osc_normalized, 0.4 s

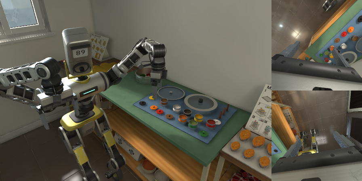R 386 -254 1202, 0 0 -100, 0 -100 0, 110. L 452 215 1165, 0 0 -100, -51 86 0, 110. Base. Camera 1017 -412 1641, -66 57 -49, 66 75 -4

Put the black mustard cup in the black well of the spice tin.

[0.000, 0.000, 0.000, 0.000, 0.000, 0.000, -1.00, -0.003, 0.410, -0.288, -0.005, -0.004, 0.473, -0.31, 0.000, 0.000, 0.000]
